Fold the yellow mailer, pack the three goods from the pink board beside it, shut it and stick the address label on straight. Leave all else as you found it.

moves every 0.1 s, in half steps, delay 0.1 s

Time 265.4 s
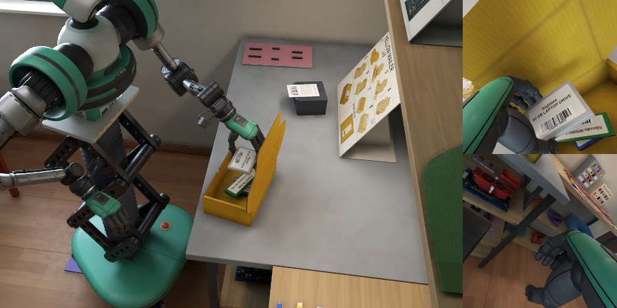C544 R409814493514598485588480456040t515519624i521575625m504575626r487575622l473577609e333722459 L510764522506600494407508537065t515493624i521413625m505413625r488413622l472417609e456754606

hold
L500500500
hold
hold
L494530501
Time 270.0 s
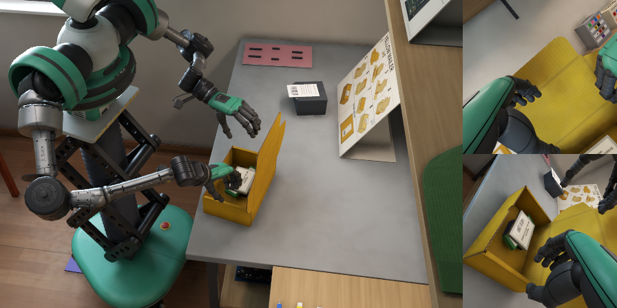C544 R495768487535593493543491590034t515522624i521571625m504572625r487572622l473574609e391724442 L506744523541587473428550548083t515502625i521404626m504404625r487404621l473404606e469739631

hold
R511548496493490492500 L512438492497504495500t500498500i500502500m500503501r500504501l500510503
R523596493488484486500 L527384483493506489500t500493500i500508500m500509501r500510501l500516503
R521612493488486486500 L544372477492508491500t500489500i500511500m500512500r500513500l500518502e549460465
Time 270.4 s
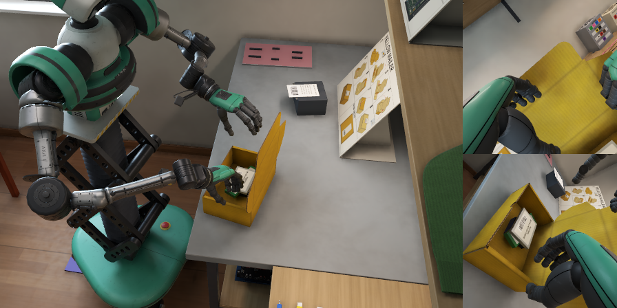C544 R497774487538592492539492592034t515522624i521571625m504572625r487572622l473574609e391725443 L508737522543585471430552548080t515501625i521406626m504406625r487406622l473410608e470738630

R512592494492492488500 L561408472495506496500t500490500i500511500m500511500r500511500l500513500e543460465
R504572498495496491500 L589444466t500490500i500511500m500512500r500512500l500511500e537464460
R500554500 L600474462500500500500t500490500i500511500m500512500r500512500l500505500e531472455
R497532500 L575502473502500501500t500490500i500512500m500513500r500512500l500505500e517486470
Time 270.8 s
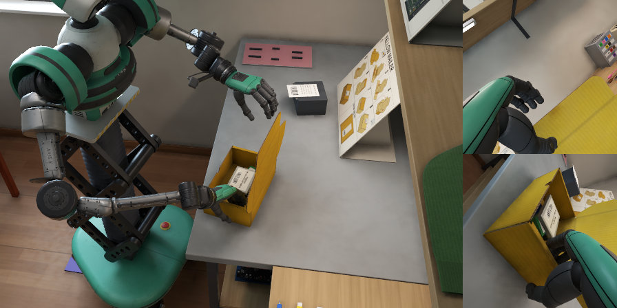C544 R500792486546588490533494594034t515522624i521571625m504572625r487572622l473574609e392732448 L522720515544584467433555550052t515488625i521420626m504421626r487422622l473428609e479731622

R498512499498500499500 L536520488t500490500i500512500m500506500r500505500
L507542498t500490500i500506500m500506500r500505500
L496560502t500496500i500504500
R499498502 L496546502t500498500m500501500
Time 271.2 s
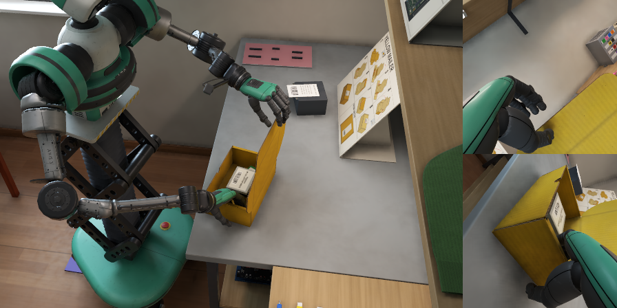C544 R499794486546588489533494594034t515522624i521571625m504572625r487572622l473574609e392734449 L529726512544584468433554550029t515476625i521432626m504432626r487431622l473431609e480730619

Lt500495499i500504499m500502499
Lt500497500i500501500m500501500
L500500500t500498500
hold
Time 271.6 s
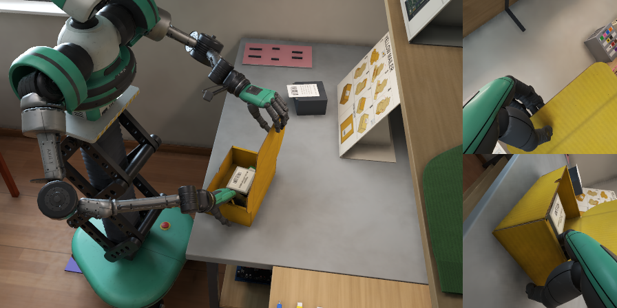C544 R499794486546588489533494594034t515522624i521571625m504572625r487572622l473574609e392734449 L529730512544584468433554550023t515473625i521434626m504434626r487433622l473431609e478732620

Rt500505500i500495500m500496500r500495500l500495500 Lt500495500i500506500m500505500r500505500l500505500
Lm500506500
Rt500505500i500495500m500496500r500495500l500495500 L500500500t500495500i500506500m500506500r500506500l500505500
Rt500504500i500495500m500496500r500495500l500495500 Lt500495500i500506500m500506500r500506500l500505500
Rt500504500i500495500m500496500r500495500l500495500 Lt500495500i500506500m500506500r500506500l500505500
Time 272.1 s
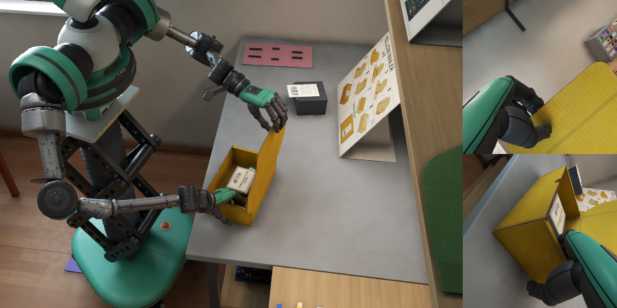C544 R499794486546588489533494594025t515527624i521566625m504568625r487567622l473569609e392734449 L529730512544584468433554550014t515468625i521440626m504439626r487438622l473436609e478732620

Rt500504500i500495500m500496500r500495500l500495500 Li500507500m500506500r500506500l500505500
Rt500504500i500495500m500496500r500495500l500495500 Lt500500499i500502499m500506499r500506500l500505500
Rt500504500i500495500m500496500r500495500l500495500 Lt500491497i500507497m500501498r500507500l500508500
Rt500504500i500500499m500496500r500497500l500495500 Lt502478492i499512495m500503497
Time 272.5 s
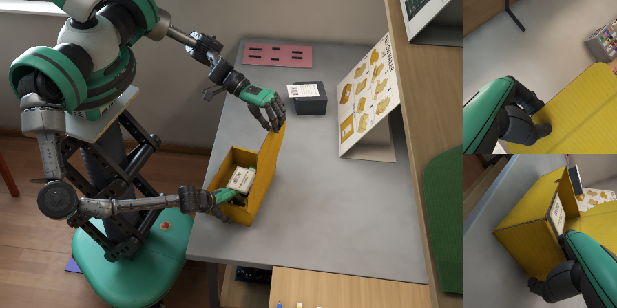C544 R499794486546588489533494594015t515532624i521561626m504563625r487561622l473563609e392734449 L529730512544584468433554550008t515468625i521443627m504447626r487446622l472442609e478732620

Rt499504500i500501499m500496500r500500499l500495500 Lt503469487i499516494m500504497
Rt499505500m500496500l500495500 Lt503468486i498517493m500505498
Rt500505500m500495500l500500499 Lt502471486
Rt501505498i500499500m500499499l501499499 Li499518492m500505498r500501500l500501500
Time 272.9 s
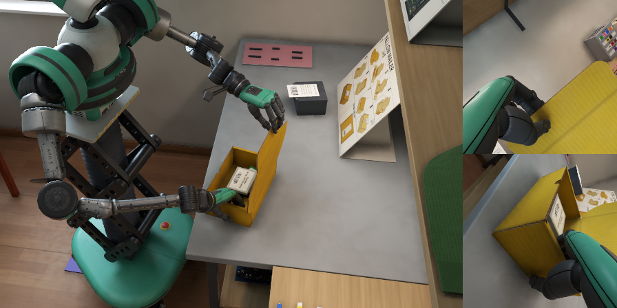C544 R499794486546588489533494594009t515536625i521561625m504559625r487560621l472558610e392734449 L529730512543584468432554550000t516462624i521445626m504449623r487451622l472449609e478732620

Rt502517494i499492498m501496498r500499500l501498499 Lt503472487
Rt504526488i499487496m501493496r501497499l501498500 Lm501506497
Rt504527487i499486495m501491496 Ll501502499
Rt503527487i499485494m500489495l501497499 L489502507493500489500
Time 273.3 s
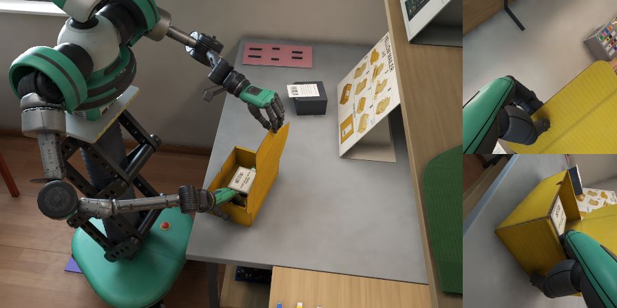C544 R499794486546588489533494594004t515540624i521559625m504559625r487559621l472559609e392734449 L529730512543584468432554550000t516461624i520446625m504449624r487451622l472449609e478732620

Rl501496499 L469508513483500476500
L454518519473500463500
L450530521470500458500e425558552
L457542519469500455500t502472487i499516493r501504498l500502500e417560543
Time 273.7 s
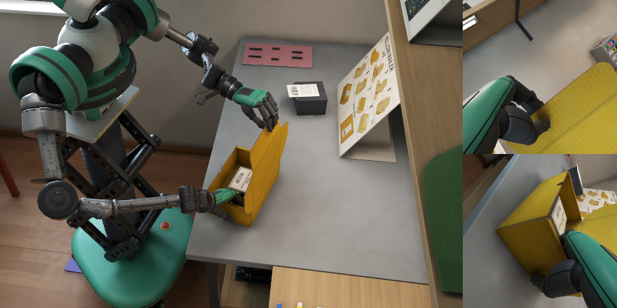C544 R499794486546588489533494594004t515540624i520559625m503558625r488559621l472558609e392734449 L524731514554574460440567544000t516461624i521447625m505449624r487451622l473449609e472738626

L470554512471500459500e412558527
L484566507473500460500t502474488m500508496l501503499e426546512
L494576501472500462500i500517492m500509495r501507497e460524501
L503578497472502462500e488512486
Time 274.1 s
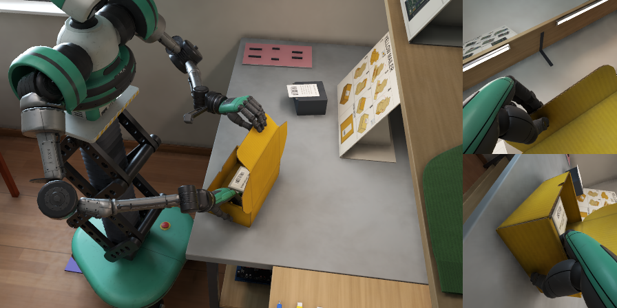C544 R499794486546588489533494594003t515540624i520559625m503558625r488559621l471558609e392734449 L518736517572545448464589527000t515459623i519446625m505448624r487450623l472449610e457748632

L515572494472502462500e508508465
L519562492474502466500t503473487i501514494m500508496r502506497
L513548493485502480500
Li501514494m500510495r503510495
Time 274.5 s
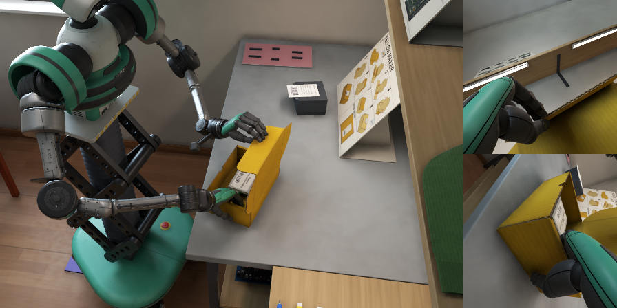C544 R499794486546588489533494594003t515540624i520559625m503558625r488559621l471558609e392734449 L520746516581511442491599507000t515461624i519448624m505447624r486448623l473451609e457750627

L503522497501502506500
L501520498
hold
Lt503474488m501512494r502510495l499500500
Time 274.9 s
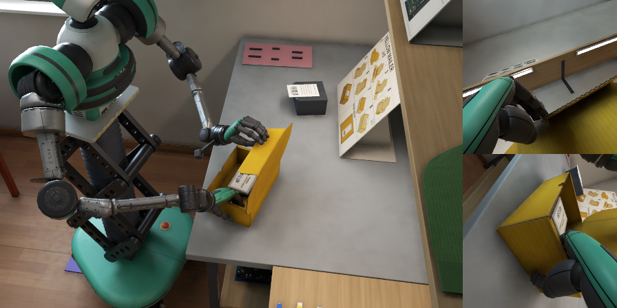C544 R499794486546588489533494594003t515540624i520559625m503558625r488559621l471558609e392734449 L521747516581505442497600504000t514461624i519447625m503445624r488447623l473451609e458750625

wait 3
Rt503526488r500498500l503497499
hold
hold
Lt503475488i501514494m502513493r501509495
hold
Li499513495m501514493
Rr500497499l501498499 Li497512495r501508496
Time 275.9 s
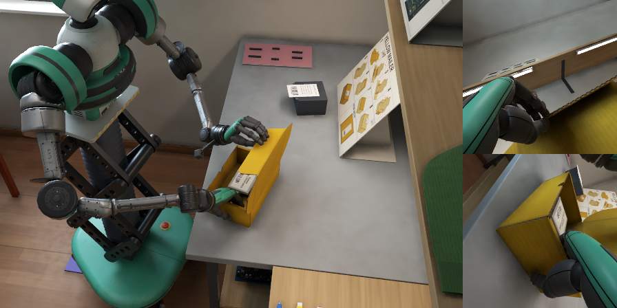C544 R499794486546588489533495594003t515540624i520559625m503558625r488559621l472558609e392734449 L521747516581505442496600504000t516461624i523447625m505446624r488447622l472451609e458750625

hold
hold
Rt502523490i500486495 L501516498t503477490m504514493r501507497l501500500
Rt501511496i500494498m501495498r500499500l501499500 L501514498t501489496i500505498m502506497r501503499
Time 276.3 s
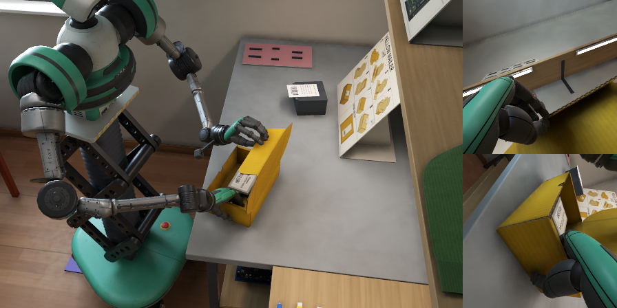C544 R499794486546588489533494594003t515540624i520559625m503558625r488558621l472558609e392734449 L521747516581505442496600504000t515461624i520447625m500445625r487447622l472451609e458750625

Rt500499500i500501500m500501500r500501500l500501500 L500510503t500501500i500499500m500499500r500499500l499500500
L500506510501502508500i500499500l499499500
R501498498t500499500i500502500m500502500r500502500l500502500 L500498526501502508500t500502500i500499500m499498500r500499500l499498500
R500496500t500498500i500502500m500502500r500502500l500502500 L501490544502500510500t500502500i500499500m499498500r500498500l500498500
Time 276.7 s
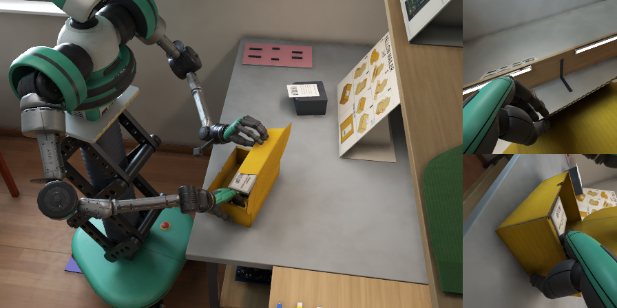C544 R499794486546588489533494594007t515538624i520561625m503560626r487560622l472559609e392734449 L520747517580508441494600505004t515463624i521444626m500443625r487445622l472450609e458750626

Rt500496500i500503500m500503500r500504500l500503500 L501486560502500510500t500504500i500497500m499496500r500496500l500496500
R500492503t500488500i500509500m500508499r500509500l500510500 L503486569503500512500t500509500i500490499m500492500r499485501l500485500
R500470503t500486500i500512500m500511499r500509500l500512500 L515486577505500519500t500514500i500482498m502491500r500483499l500476500
R499444502503504500500t500488500i501509500m501508500r500508500 L526486583506500528500i500483498m503492500r501487498l500484500
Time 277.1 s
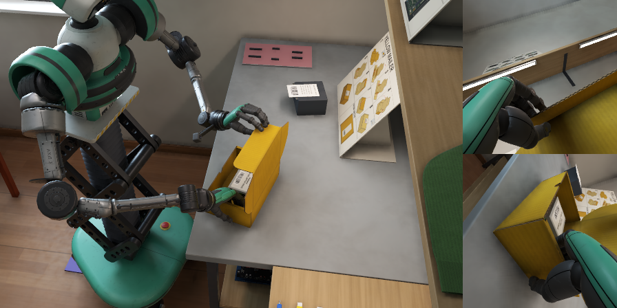C544 R499793486546588489533494594021t515531624i520568625m503566625r487567622l471567609e392734449 L521745529579515441486599507018t515469624i521436626m500436625r486435623l472440609e456746638

R482418506510520500500i501503500l501506500 L533484583510500539500i500489499m503492500r501495499l501490500
R464402512517540504500i501499500 L533484578512500546500i500499501m502495500r501499500
R463398508526554506500r500501500 L524480553512502548500i500504501l500498500e512428561
R476402498531562507500 L520478529513502551500m501500500
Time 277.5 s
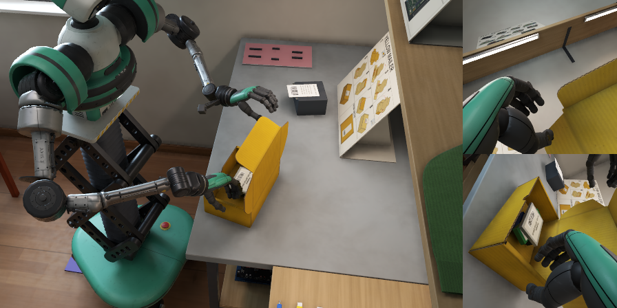C544 R495776487543589488550487586036t515522624i521573625m504572625r487572622l472575609e387729444 L528743545571541443460590515038t515478624i521424625m503427625r487427622l473425609e455735654

R490410484537564512500 L522478510513500551500
R498414473539566516500 L527478504514500553500
R503418464543566519500 L530482501514500553500
R504424463545568521500 L531484499515500555500
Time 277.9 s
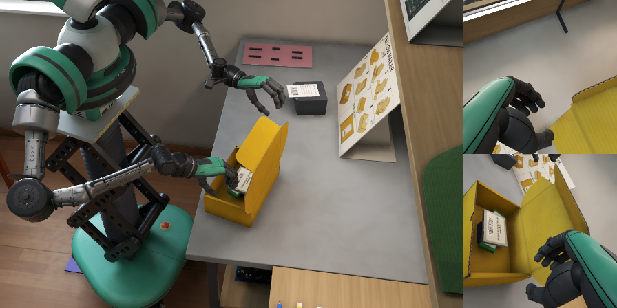C544 R492758484531595494583476551036t515521624i521572625m504572625r487573622l472575609e380725441 L532739547551568447432569524036t515479624i521427625m504428625r488427622l472425609e462722660

R509432461548568520500 L529490495513502554500
R513442462548568520500 L528494491513502554500
R523458465545566521500 L530500488514502553500
R535472469541564520500 L531506487514502553500
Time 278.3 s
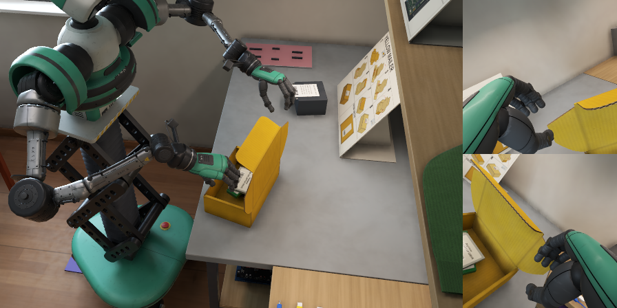C544 R494745476520597514598480499036t515521624i521572625m504572625r487573622l472575609e382725441 L536738546522587455412538530036t515479624i521427625m504428625r488427622l472425609e471713656

R559484465539566519500 L535512485514502553500
R575490460536564516500 L535516485513502551500e547490435
R557496474522542510500 L522510489506500533500
R523498490509518505500 L507504495503500512500
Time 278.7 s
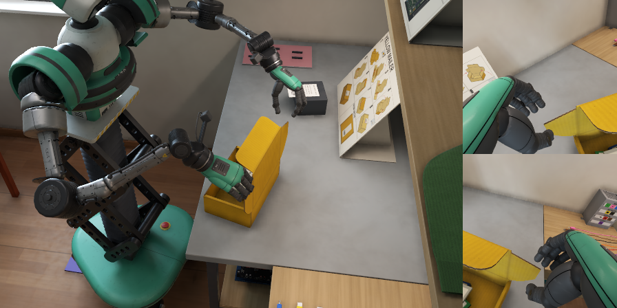C544 R506741470518593532589499454036t515521624i521572625m504572625r487573622l472575609e395728446 L542741544489593464406502534036t515479624i521427625m504428625r488427622l472425609e480711644

R500500500 L497500500
L496496502
hold
hold
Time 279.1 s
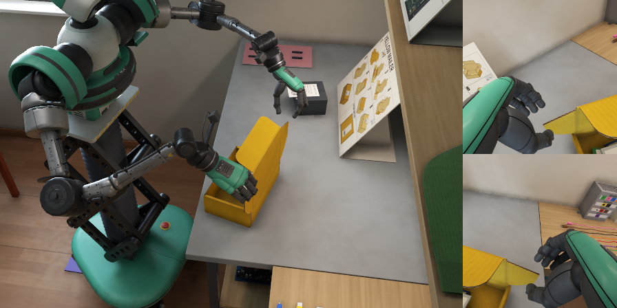C544 R507741469518593533587500451036t515521624i521572625m504572625r487573622l472575609e399728447 L542741544487593465406500534036t515479624i521427625m504428625r488427622l472425609e482711642

hold
R502502501
L500500500
R500500500
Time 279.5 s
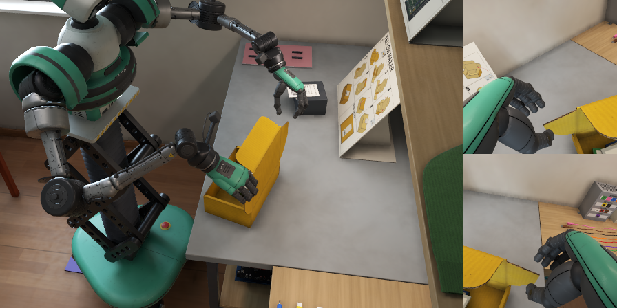C544 R507742470518593533587500451036t515521624i521572625m504572625r487573622l472575609e399729447 L542741543488593465406500534036t515479624i521427625m504428625r488427622l472425609e482711642

hold
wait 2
Le498508499
Le496528489
Le491544482
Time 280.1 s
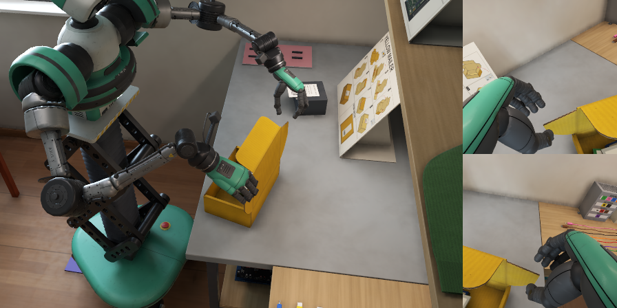C544 R507742469518593533587500451036t515521624i521572625m504572625r487573622l472575609e399729447 L542741543488593465406500534036t515479624i521427625m504428625r488427622l472425609e482711642

Le489550478
Le488550477
Le488552470
L500500500e487548469
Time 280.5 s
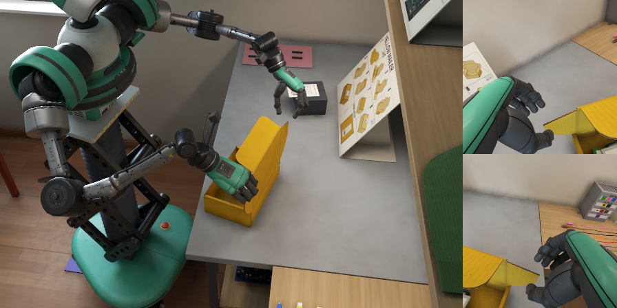C544 R507742469518593533587500451036t515521624i521572625m504572625r487573622l472575609e399729447 L542741543487593465406500534036t515479624i521427625m504428625r488427622l472425609e480720638

Le492530478
hold
hold
hold
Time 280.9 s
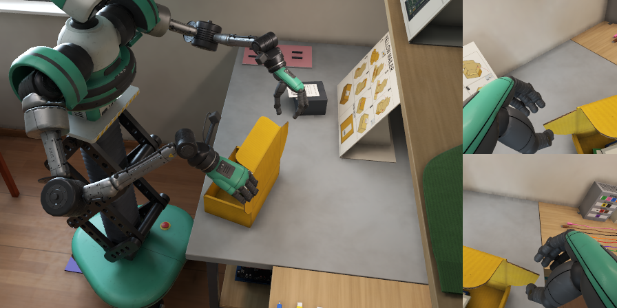C544 R507742469518593533587500451036t515521624i521572625m504572625r487573622l472575609e399729447 L542741543488593465406500534036t515479624i521427625m504428625r488427622l472425609e478727634

R509514502500496500500t500503500i500497500m500496500r500496500l500497500 L499514494t500497500i500503500m500503500r500504500l500504500
R516530505500494500500t500504500i500496500m500495500r500495500l500496500 L498530486t500496500i500504500m500505500r500505500l500505500
R518540509t500504500i500496500m500495500r500495500l500496500 L498542480r500505500l500505500
R514540511500498500500t500503500i500496500m500495500r500495500l500495500 L498540483t500497500i500504500m500505500r500505500l500505500
R510540513t500503500i500496500m500495500r500495500l500495500 L496540486t500497500i500504500m500505500r500505500l500505500
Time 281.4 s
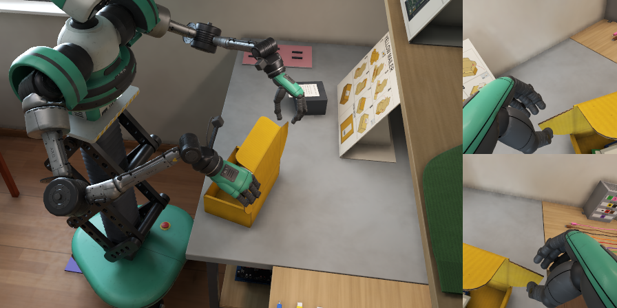C544 R510747470517593533589500453028t515525624i521569625m504568625r487568622l472571609e400730449 L542746541488593465406500534029t515475624i521431625m504432625r488432622l472429609e477729633

R507538513t500503500i500496500m500495500r500495500l500495500 L494536488m500505500r500505500l500505500
R504522508t500503500i500496500m500495500r500495500l500494500 L495524491t500497500i500504500m500505500r500505500l500505500
R499508504501502498500t500503500i500496500m500495500r500495500l500494500 L497508497499496502500t500497500i500504500m500505500r500505500l500505500
R489502504508518493500t500504500i500496500m500495500r500495500l500494500 L492500504490482502500t500497500i500504500m500505500r500505500l500505500
